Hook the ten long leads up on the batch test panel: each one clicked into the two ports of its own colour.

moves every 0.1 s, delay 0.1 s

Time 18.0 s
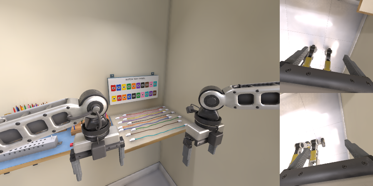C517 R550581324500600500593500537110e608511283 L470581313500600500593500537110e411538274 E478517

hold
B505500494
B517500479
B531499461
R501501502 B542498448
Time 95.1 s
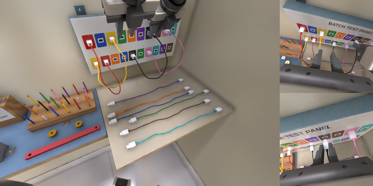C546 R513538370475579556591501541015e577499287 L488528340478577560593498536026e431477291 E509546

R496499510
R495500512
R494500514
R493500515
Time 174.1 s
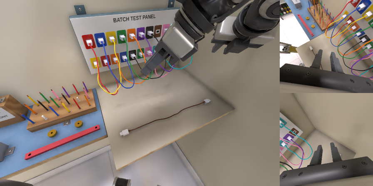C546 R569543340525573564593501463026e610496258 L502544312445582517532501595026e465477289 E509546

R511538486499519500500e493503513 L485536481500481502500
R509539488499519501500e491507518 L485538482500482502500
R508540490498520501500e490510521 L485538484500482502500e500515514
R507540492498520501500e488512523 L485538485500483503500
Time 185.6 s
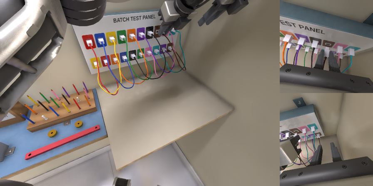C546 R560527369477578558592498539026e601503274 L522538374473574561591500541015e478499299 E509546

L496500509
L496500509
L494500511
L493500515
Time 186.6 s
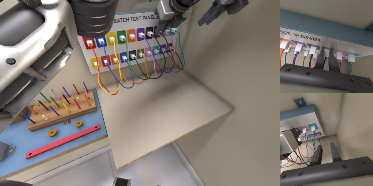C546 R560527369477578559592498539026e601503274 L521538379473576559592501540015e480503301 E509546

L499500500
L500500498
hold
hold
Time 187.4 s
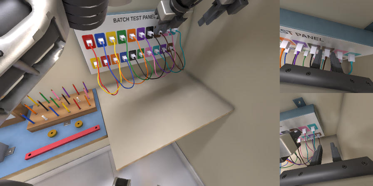C546 R560527369477578558592498539026e601503274 L521538378473574562592500540026e478500300 E509546

L501501499
R499499498499500500500 L501496495
R498499495 L502491490
R497498493498500500500 L499488482499500499500
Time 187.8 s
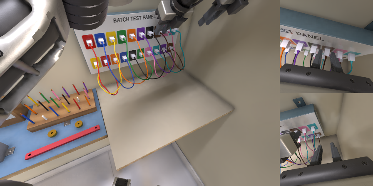C546 R560527369477578558592499539026e601503273 L521537377473574561592500540026e478500300 E509546

R497497491497499499500 L495488476498500499500
R496497490497499499500 L490488470497500499500
R496497489497500499540 L487488466496500498540
R497497489496500498540 L485488463495500498540
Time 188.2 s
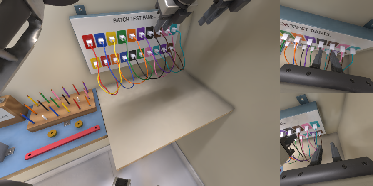C546 R559526366477580555592499540026e601502273 L519532367474576560592500540026e471491298 E509546

R495496489496499498540 L483489462494500498540
R495497489497499499540 L482491463494500498540
R496497489497500499540e499493496 L482491463494499498540
R497497490497500499513 L484492465495499498513
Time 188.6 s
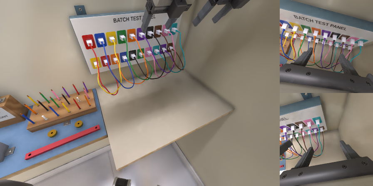C546 R557525361478583551591499540097e601500272 L512527351477581554592500540097e457482296 E509546

R496497491497500499500 L485493469495499498500
R497499493497500499500 L487495475496500498500
R498499495 L491496481497500499500
R499499497 L495498490
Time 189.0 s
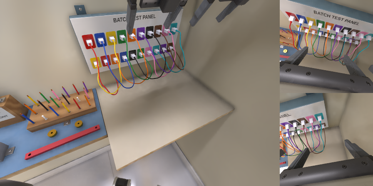C546 R555524357480586547592500540110e600498271 L505524338479585549592500540110e447477293 E509546

hold
hold
hold
hold
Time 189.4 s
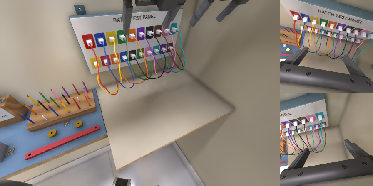C546 R555523356480586547591500540110e601497271 L504524335479585548592500540110e445476292 E509546

hold
L491502508502500501460e495498498
L481504518505500502460
L474507525508500503460
L471512528508500504460
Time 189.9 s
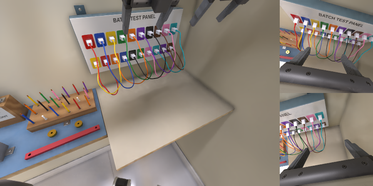C546 R555523356480586547591500540110e601497271 L500524339478583551591500540080e443476292 E509546

L472517529508500504460
L475522527507500503485
L482529521505500502500
L489535516
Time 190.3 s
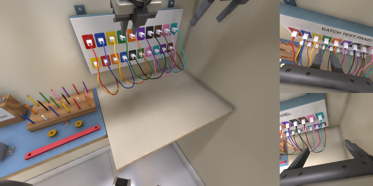C546 R555524356480586547591500540110e601497271 L489531351474576560592500540026e436479294 E509546

L494538513
L495538511e503512511
L496530508
L498520505
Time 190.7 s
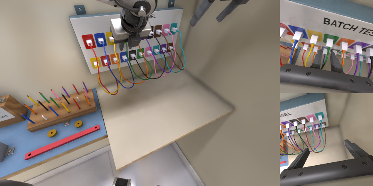C546 R555524356480586547591500540110e601497271 L485547357473574561591500540026e435485299 E509546

L499510502
hold
hold
L499507503
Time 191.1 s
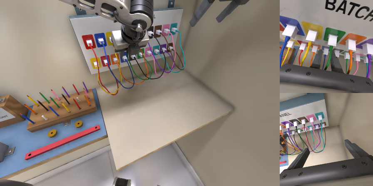C546 R555524356480586547591500540110e601498271 L484553359473574561591500540026e436487301 E509546

L498515506
L497517507
L497512505
L498506503
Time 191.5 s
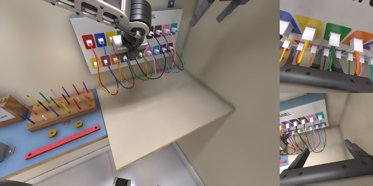C546 R555524356480586547592500540110e601498271 L484558361473574561591500540026e436490303 E509546

hold
hold
L500500500500500500474
hold
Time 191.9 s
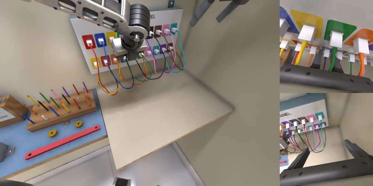C546 R555524356480586547592500540110e601498271 L483559361473574561591500540026e436490303 E509546

hold
hold
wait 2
L498500504
L496499507
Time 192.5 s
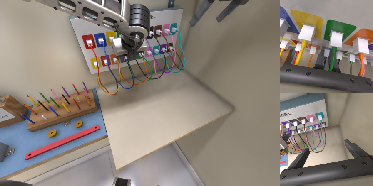C546 R555524356480586547592500540110e601498271 L483559361473574561592500540015e436490303 E509546

L495499510
L494500512
hold
L494500512
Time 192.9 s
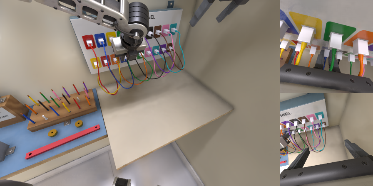C546 R555523356480586547591500540110e600498271 L483559362474576559592500540015e435491304 E509546

hold
L494500511
L497500505
L499500500
L500500499
hold
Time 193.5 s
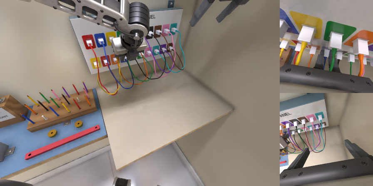C546 R555524356480586547591500540110e601498271 L483559361473575560591500540015e436491303 E509546

hold
L500499499501500501511
hold
L500500499
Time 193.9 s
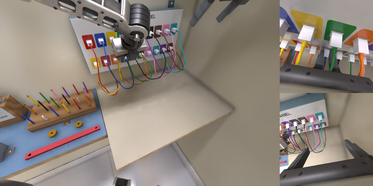C546 R555524356480586547592500540110e601498271 L483559361473574561591500541026e436490303 E509546

hold
L501497498
L503491495
R499500499 L505483489
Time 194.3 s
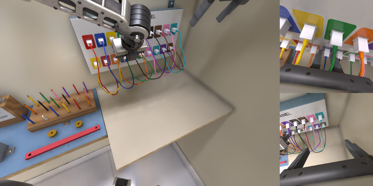C546 R555524356480586547591500540110e601498271 L483559361472574561591500541026e436490303 E509546

R498499499 L507475484
R498499498 L509469481
R498499498499500500500 L510468479
R498500499 L510468479499500500540
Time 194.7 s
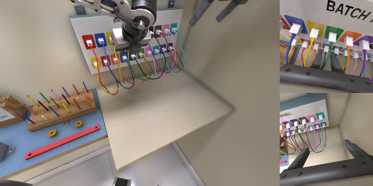C546 R554524356480586547591500540110e601497271 L486549355473574562591500540026e436485299 E509546

R498500499 L510468479499500500540e503483485
R498500498 L510469479499500499540e504484485
R498500498 L512472478497500498540
R498500499 L513476478495500498530
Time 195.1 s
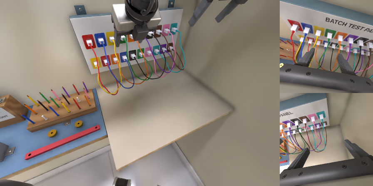C546 R554523355480586546592500540110e600497271 L490535345473575561592500540080e437478293 E509546

R498500499 L513480480493500497500
R498500499 L512484482493499497500
L510488485494499498500
R499500500 L508493490496500498500
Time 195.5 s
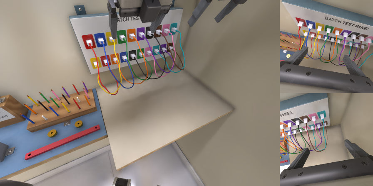C546 R553523355480586546592500540110e600497271 L496526336476581554591500541110e439475290 E509546

hold
hold
hold
L500500500
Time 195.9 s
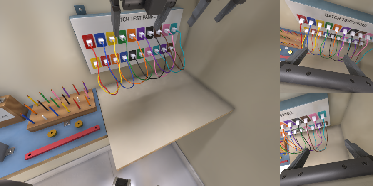C546 R553523355480586546591500540110e600497271 L498524334477583551591500541110e440475290 E509546

hold
hold
hold
hold
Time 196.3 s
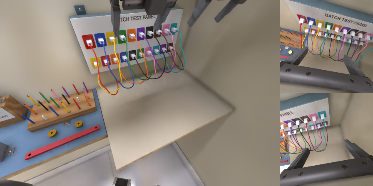C546 R553523355480586546591500540110e600497271 L498524334477583551591500541110e440475290 E509546

hold
hold
hold
hold
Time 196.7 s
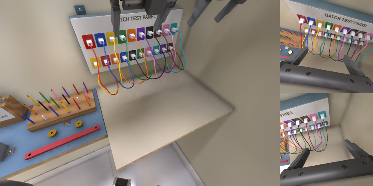C546 R553523355480586546591500540110e600497271 L498524334477583551591500541110e440475290 E509546

done
